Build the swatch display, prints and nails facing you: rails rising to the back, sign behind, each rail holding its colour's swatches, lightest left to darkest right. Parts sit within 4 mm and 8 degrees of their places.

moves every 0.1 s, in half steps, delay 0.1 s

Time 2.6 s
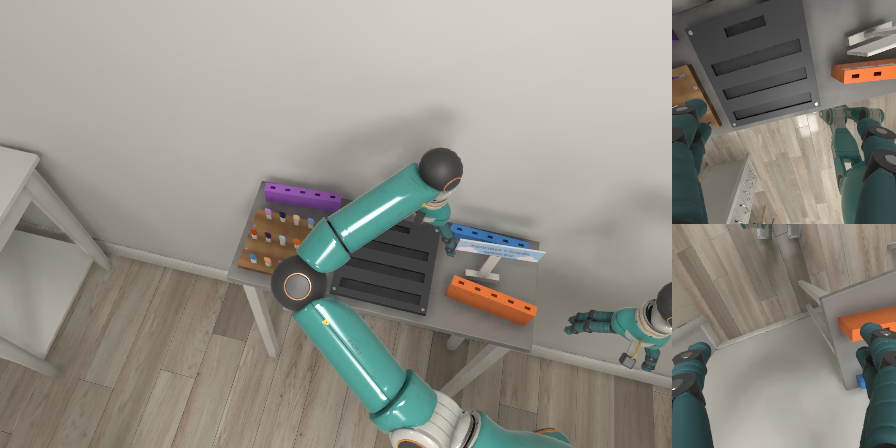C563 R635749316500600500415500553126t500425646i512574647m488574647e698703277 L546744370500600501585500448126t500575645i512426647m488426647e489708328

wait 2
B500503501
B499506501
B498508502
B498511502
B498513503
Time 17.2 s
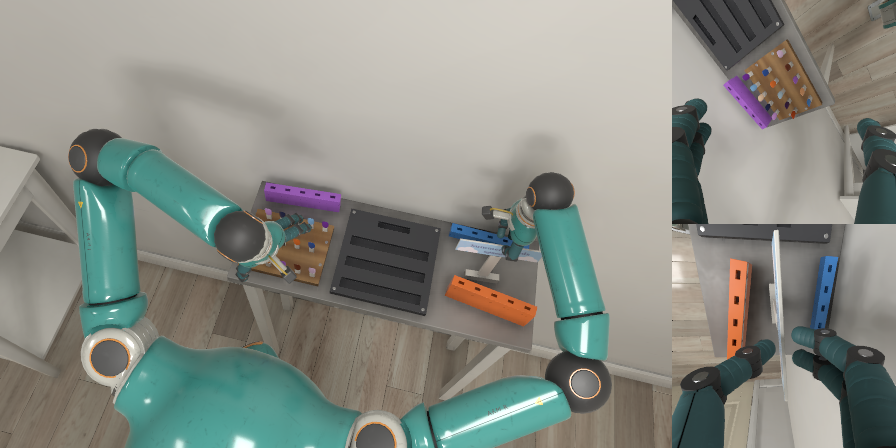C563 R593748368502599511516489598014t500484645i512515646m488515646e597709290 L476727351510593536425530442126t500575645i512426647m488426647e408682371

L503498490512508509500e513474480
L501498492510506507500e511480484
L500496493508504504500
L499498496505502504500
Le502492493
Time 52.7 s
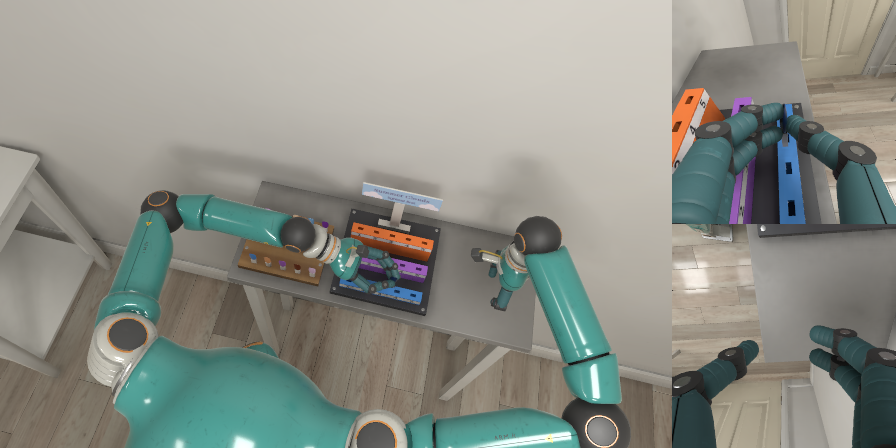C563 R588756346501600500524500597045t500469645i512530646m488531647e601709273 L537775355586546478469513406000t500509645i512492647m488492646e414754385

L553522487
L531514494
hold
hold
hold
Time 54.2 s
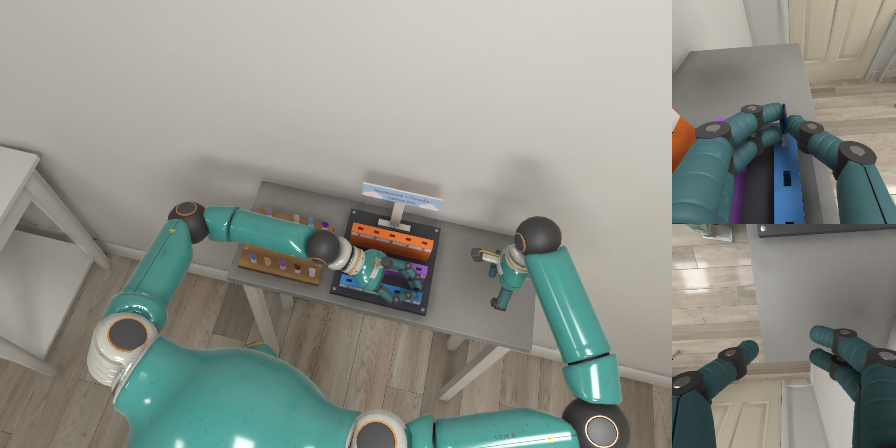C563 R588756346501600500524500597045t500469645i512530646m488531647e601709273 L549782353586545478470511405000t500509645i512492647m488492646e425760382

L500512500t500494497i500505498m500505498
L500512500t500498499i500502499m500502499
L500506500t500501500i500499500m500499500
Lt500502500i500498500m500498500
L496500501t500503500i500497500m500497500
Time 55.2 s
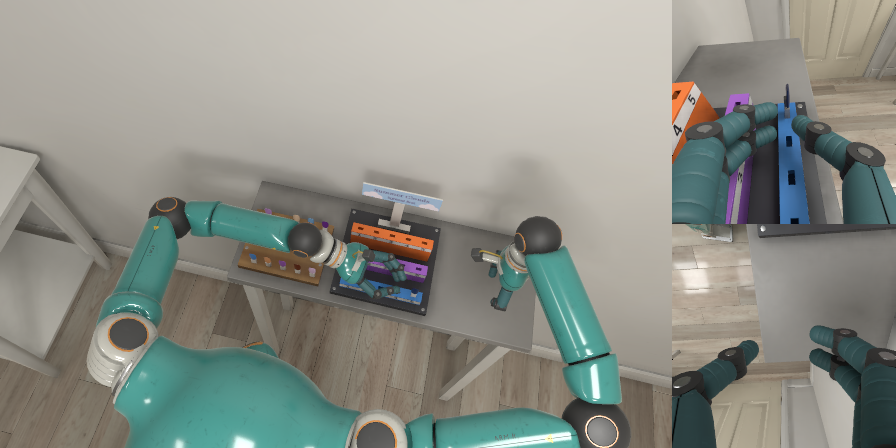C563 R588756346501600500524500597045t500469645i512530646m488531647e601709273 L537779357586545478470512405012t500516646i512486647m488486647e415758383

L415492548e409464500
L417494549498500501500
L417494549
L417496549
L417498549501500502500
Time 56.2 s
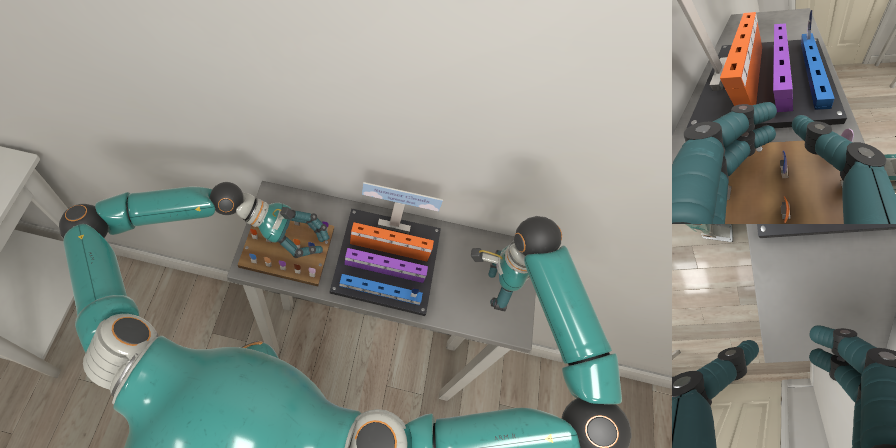C563 R588756346501600500524500597045t500469645i512530646m488531647e601709273 L494782381586547479471512405013t500516645i512485647m488485647e373752375

L472538509e479510486
L484524505e490502493
Le496500498
hold
L502502499
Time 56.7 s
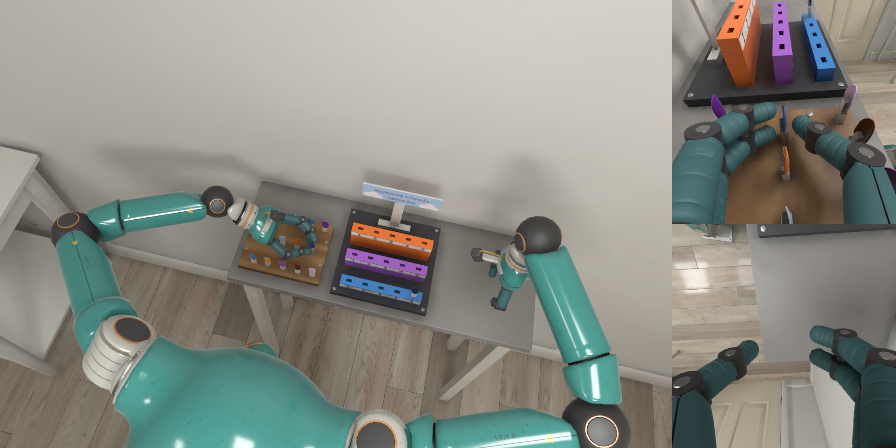C563 R588756346501600500524500597045t500469645i512530646m488531647e601709273 L489788383586547479471512405013t500516645i512485647m488485647e368754371

hold
hold
L500502500t500495500i500505500m500505500
L500506500
Lt500495500i500505500m500505500
Lt500495500i500506500m500505500
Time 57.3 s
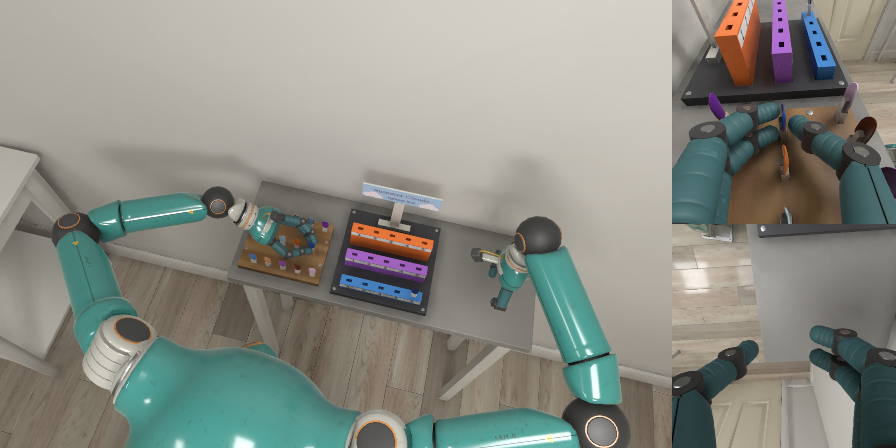C563 R588756346501600500524500597045t500469645i512530646m488531647e601709273 L489789383586547479471512405006t500512646i512489647m488489647e368755371

Lt500495500i500505500m500505500
L500494500t500499499i500501499m500501499
L502470499t500496498i500503498m500503498
L508444494t500493496i500506497m500505497
L529448478t500491496i500507497m500506497
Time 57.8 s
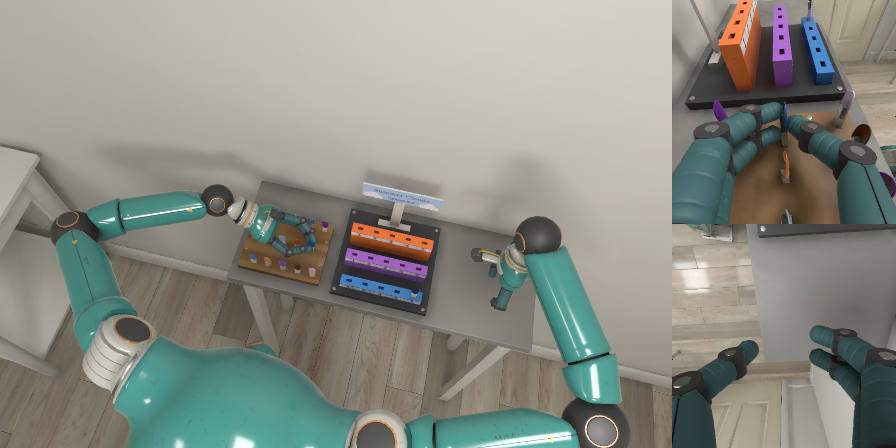C563 R588756346501600500524500597045t500469645i512530646m488531647e601709273 L489785382586547479471512405002t500510646i512491647m488491646e368754371

L552468462m500506498
L572484447
L584490438502500499500
L590494436
L588496437500502497500
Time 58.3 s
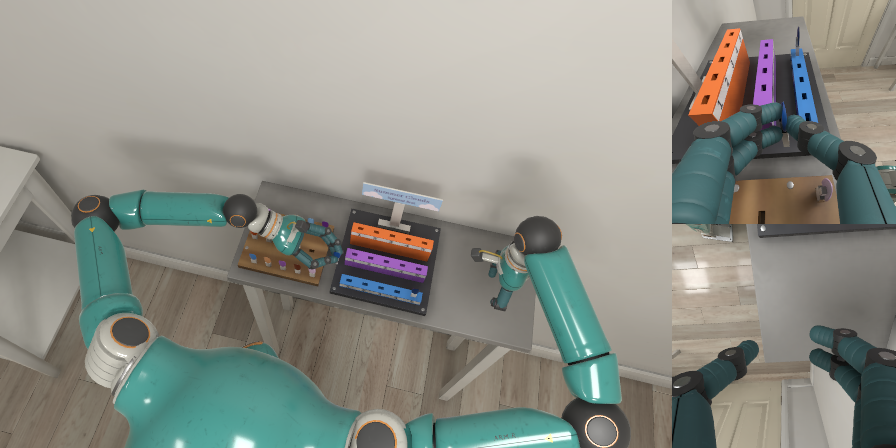C563 R588756346501600500524500597045t500469645i512530646m488531647e601709273 L506778370586547479470513405001t500509645i512491647m488492646e379749379

L587500446
L585504457
L581506468
L577510476
L571510481e574514501
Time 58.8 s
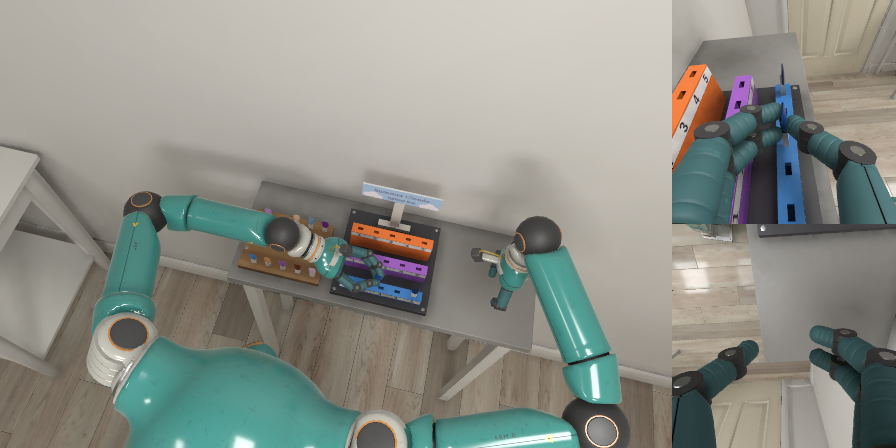C563 R588756346501600500524500597045t500469645i512530646m488531647e601709273 L527778358586546478469513406001t500509645i512491647m488492646e403754384

L557510486
L532504493
L510502497
hold
hold
L498504501503500498500
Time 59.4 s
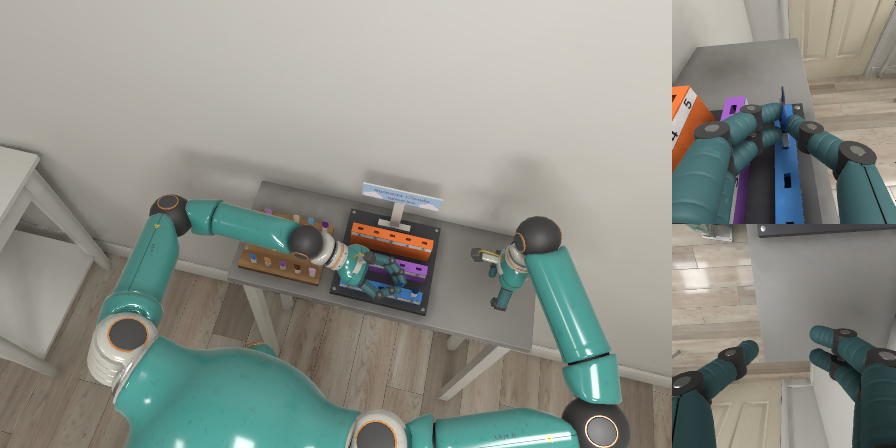C563 R588756346501600500524500597045t500469645i512530646m488531647e601710273 L539779355586546478469513406001t500509645i512491647m488492646e416756384

L500508503504498495500
L498510501
L500510500
L500508500
hold
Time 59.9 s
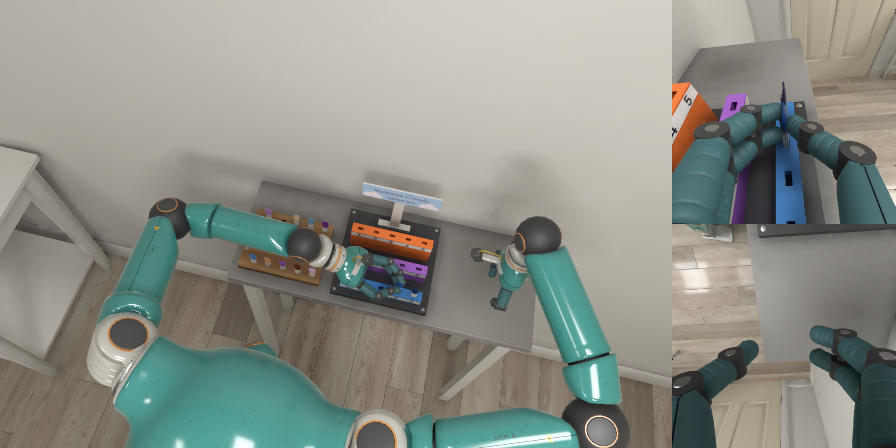C563 R588756346501600500524500597045t500469645i512530646m488531647e601710273 L539781355587544480471515406001t500509645i512491647m488492646e415759383

hold
hold
L500506500
L500512500t500494497i500505498m500504498
L500512500t500498499i500502499m500501499
Lt500501500i500499500m500499500
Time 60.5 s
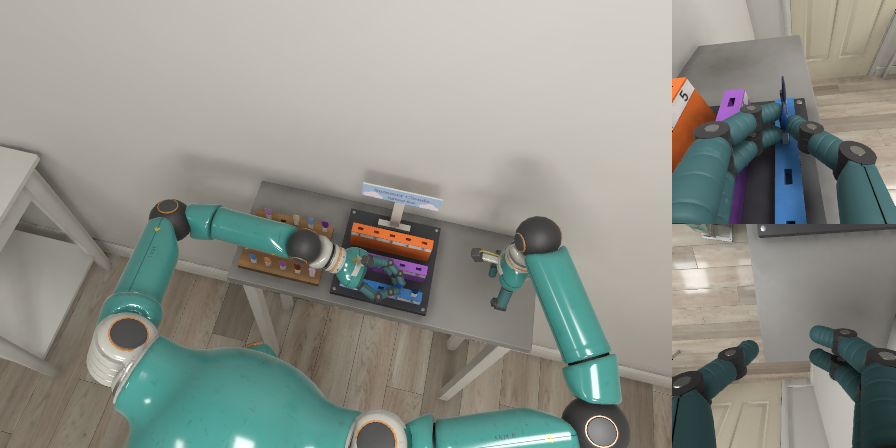C563 R588756346501600500524500597045t500469645i512530646m488531647e601710273 L539783355587544480471515406001t500509645i512491647m488492646e415760383

Lt500502500i500498500m500498500
L496500501t500503500i500497500m500497500
L471488508t500504500i500496500m500496500
L441476515t500504500i500495500m500496500
L416474519i500497500m500497500
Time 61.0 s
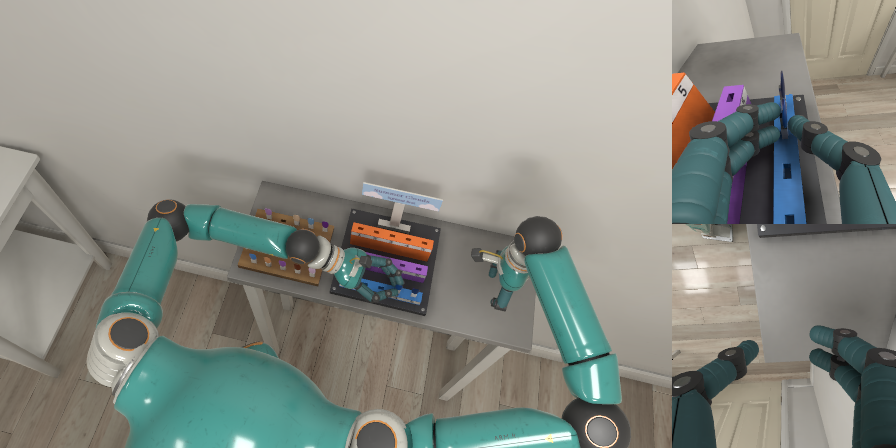C563 R588756346501600500524500597045t500469645i512530646m488531647e601710273 L538784355587544480471515406006t500512645i512489647m488489646e412759383

L403480522
L397488524498500501500t500501500e394452491
L396492525
L397494524500500503500
L396496522498500504500
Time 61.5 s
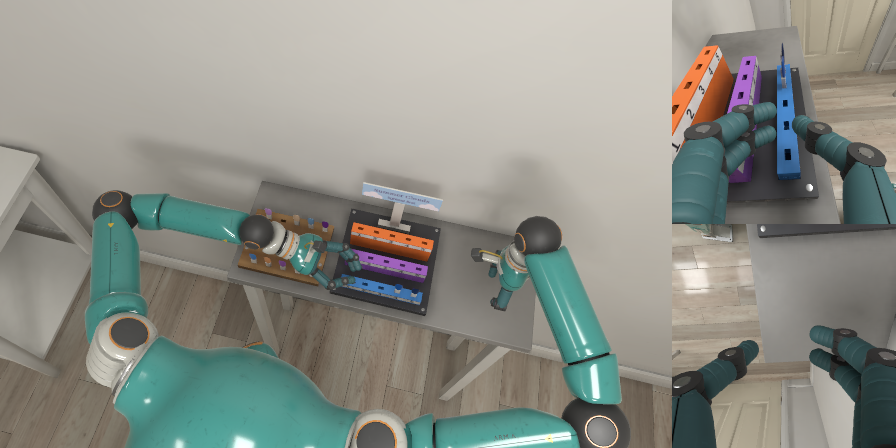C563 R588756346500600500524500597045t500469645i512530646m488531647e601710273 L511778362587545480471514405013t500516645i512485647m488486646e386749381

L394498523
L396498525
L396496522498502501500
L397496521
L399502523498502501500
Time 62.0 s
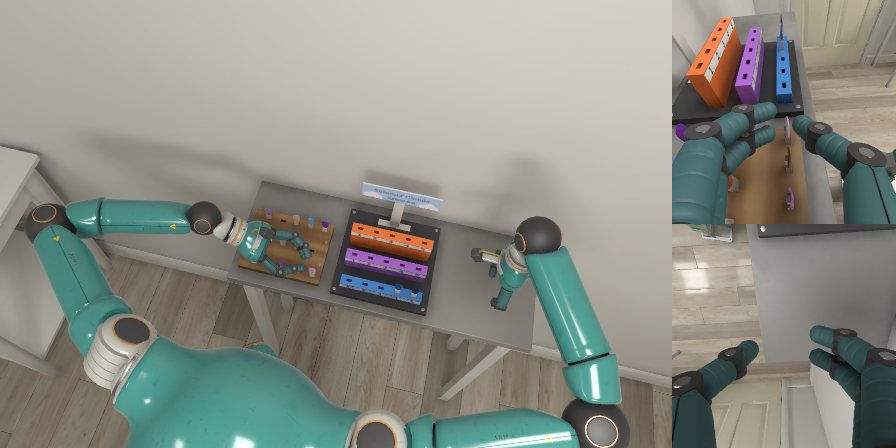C563 R588756346500600500524500597045t500469645i512530646m488531647e601710273 L483778368586547480471513405013t500516645i512485647m488486646e359741367

L402510523498500501500
L419522520498500501500e457492447
L438536515e468516459
L454546513e480534470
L466544508e483536475
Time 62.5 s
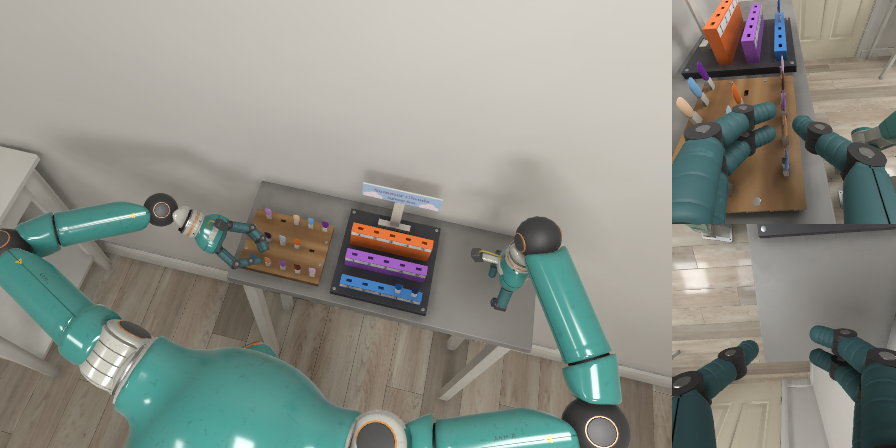C563 R588756346500600500524499597045t500469645i512530646m488531647e601709273 L460782374586548480471512405013t500516645i512485647m488486646e345738352

L481528505e492524486
hold
hold
L502500499
Lt500496500i500504500m500504500
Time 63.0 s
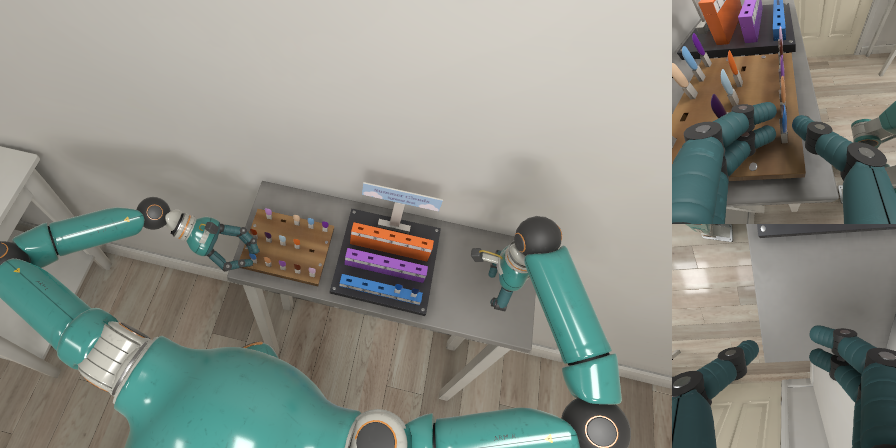C563 R588756346501600500524499597045t500469645i512530646m488531647e601710273 L455788375586547480471512405013t500516645i512485647m488486646e343743348

L502502499t500495500i500505500
L502506499t500495500i500505500m500504500e502514499
Lt500495500i500506500m500505500e502514499
Lt500495500i500505500
Lt500499500i500501500m500502500
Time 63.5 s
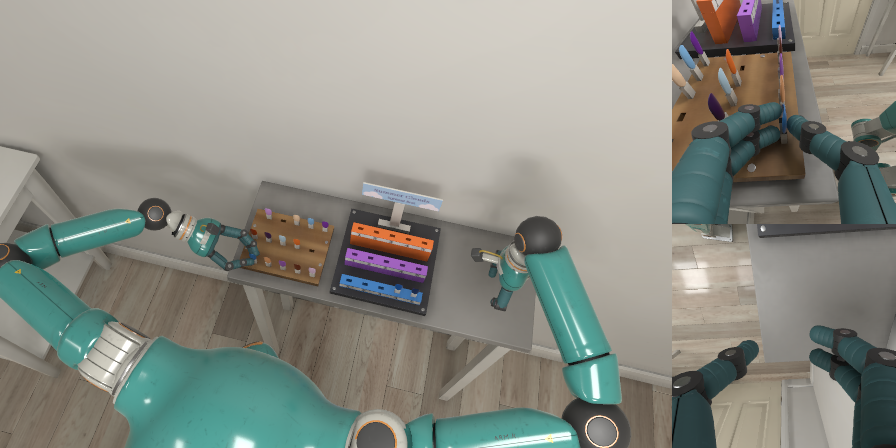C563 R588756346501600500524500597045t500469645i512530646m488531647e601709273 L455789375586548480471512405003t500511646i512490647m488490647e343745348

L500496500t500497498i500503498m500502499
L500470500t500494497i500505497m500504498e496496495
L502440499t500491496i500507497m500506497e494494492
L508418497e498494497
L518412494e503484508
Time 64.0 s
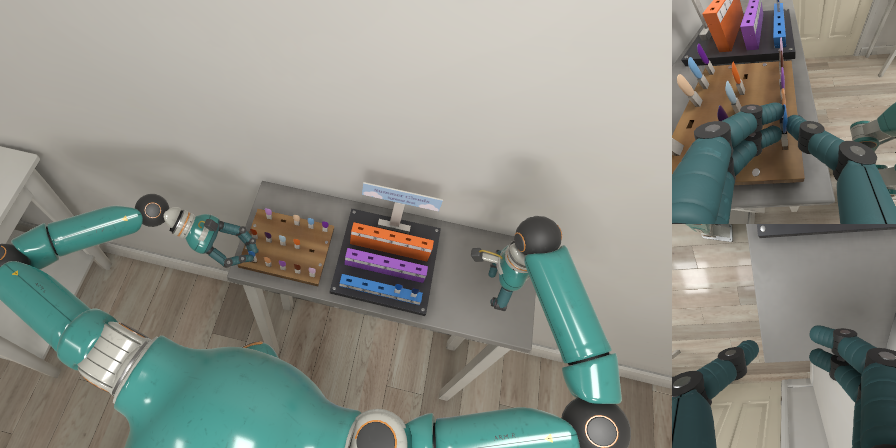C563 R588756346501600500524499597045t500469645i512530646m488531647e601709273 L455783375586548480471512405001t500510645i512492646m488491646e342744347

L544430489500502500500
L569460485
L589488482
L597504478500500497500
L600510476
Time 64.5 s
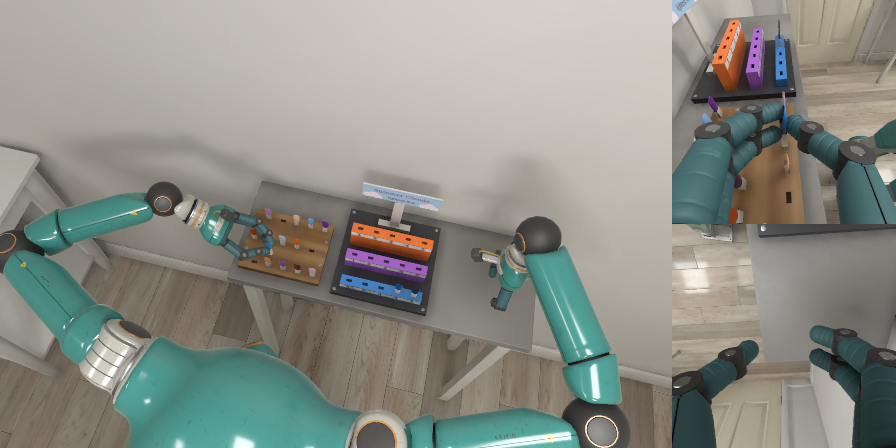C563 R588756346501600500524500597045t500469645i512530646m488531647e601709273 L469768372585548479470512405001t500509645i512492647m488491646e349745357

L601512477502500499500
L601512477
L600512479502500499500
L598512477
L597514478e598524538
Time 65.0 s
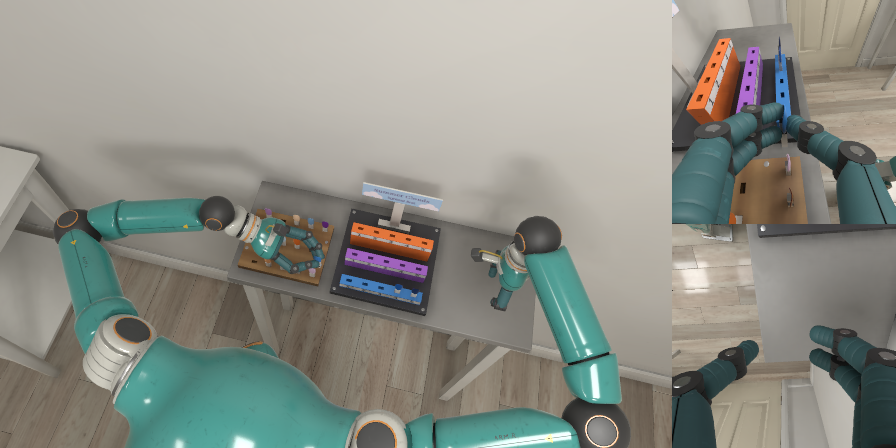C563 R588756346501600500524500597045t500469645i512530646m488531647e601709273 L496771365586547479470513406001t500509645i512492647m488491646e372754374

L588518480e590522529
L579520482
L572524482
L571524483502500499500
L562524485
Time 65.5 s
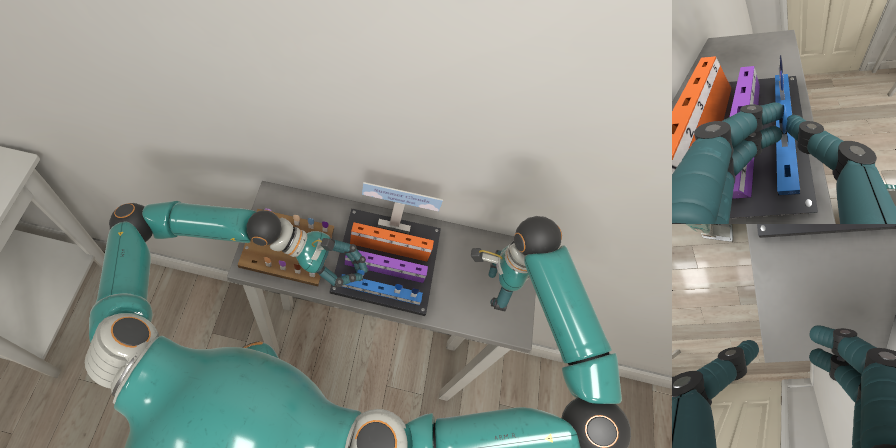C563 R588756346501600500524500597045t500469645i512530646m488531647e601709273 L520775360586546478469513406001t500509645i512492647m488491646e396761381

L550520487
L529510492
L509504498
hold
hold
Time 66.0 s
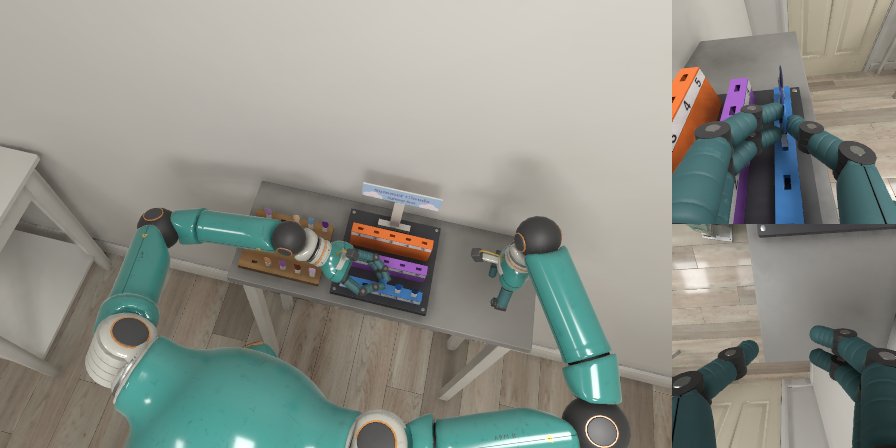C563 R588756346501600500524500597045t500469645i512530646m488531647e601709273 L531779357586546479469514406001t500509645i512492647m488491646e407766381

L500502503493500500500
L499504506487500503500
L499508506
L498512501
hold
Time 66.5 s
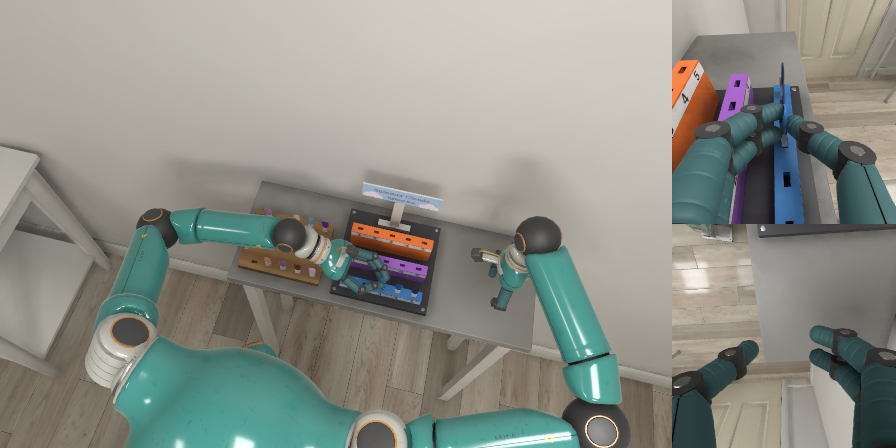C563 R588756346501600500524500597045t500469645i512530646m488531647e601709273 L530780358586546476469508405001t500509645i512492647m488491646e406766380

hold
hold
L500506500
L500512500t500494497i500505498m500505498
L500512500t500498499i500502499m500502499
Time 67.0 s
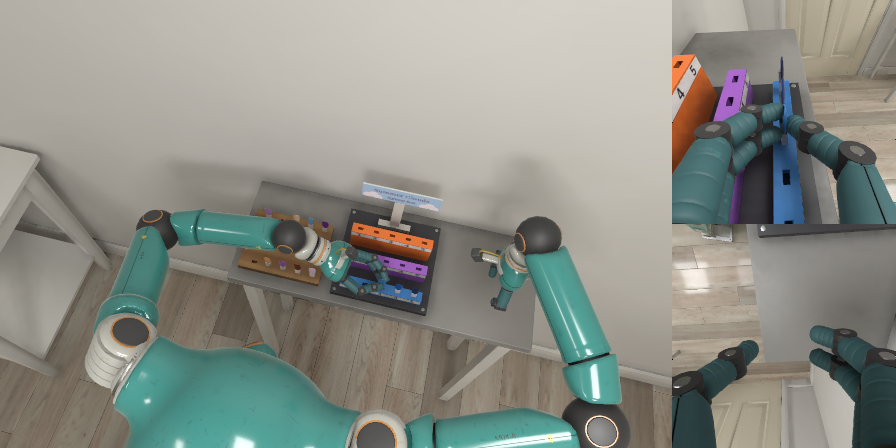C563 R588756346501600500524500597045t500469645i512530646m488531647e601709273 L530782358586546476469508405001t500509645i512492647m488491646e406767380

Lt500501500i500499500m500499500
L501502502t500502500i500498500m500498500
L497498502t500503500i500497500m500497500
L470486510t500504500i500496500m500495500
L443474524500498500500t500504500i500495500m500496500
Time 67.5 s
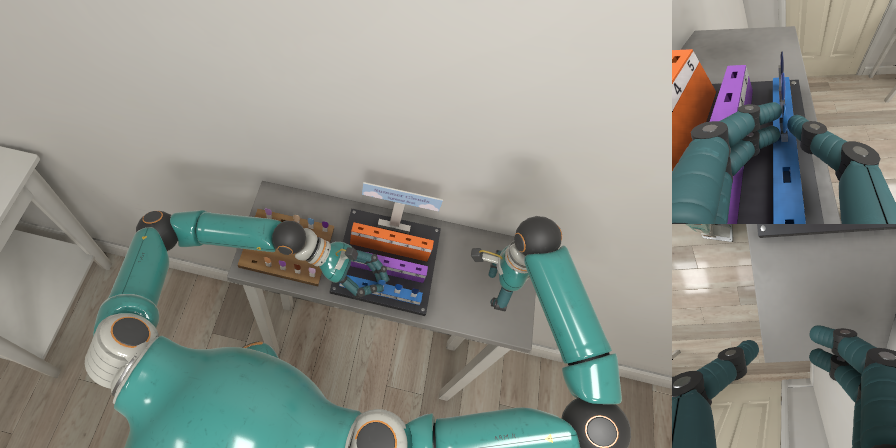C563 R588756346501600500524500597045t500469645i512530646m488531647e601709273 L529783358586546476469508405006t500512645i512489647m488489646e406767380

L429470545
L427472566
L431478581503500500500
L437484589
L440486589503500500500
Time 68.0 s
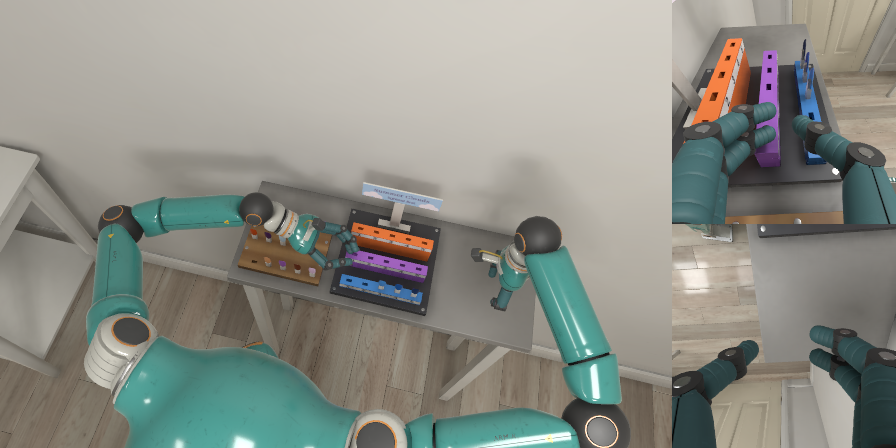C563 R588756346501600500524499597045t500469645i512530646m488531647e601709273 L513777372586546478471509405013t500516645i512485647m488485646e388760379

L440488589503500500500
L441498584503500500500
L442514572503500500500
L451534551
L459548529
